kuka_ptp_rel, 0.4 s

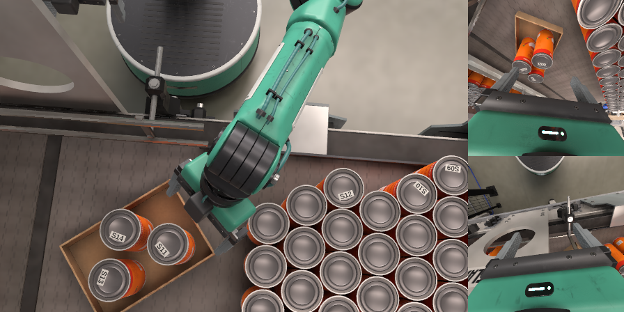R joints 101 24 -83 106 103 -98 84, 500 -31 268, 0 0 -100, 0 100 0, 110. L joints 83 20 -49 52 69 -90 -21, 840 197 274, 31 -31 -90, 71 70 0, 110. Torso joints 690. Camera 901 261 1074, -20 -2 -98, -8 100 0

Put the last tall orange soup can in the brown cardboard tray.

END
